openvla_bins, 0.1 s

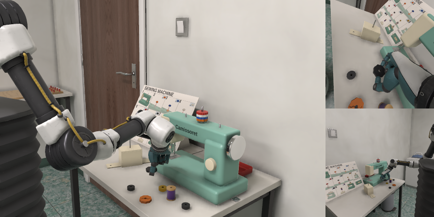R -38 230 1137, -14 96 25, 7 -25 97, 22, tips 16 21 106, 17 73 108, 6 44 65, -10 41 58, -21 41 53. Base. Camera 559, 1 -97 -24

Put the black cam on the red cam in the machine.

134 112 124 126 137 132 20 128 128 128 128 128 128 128 128 128 128 128 128 128 128 128 128 128 128
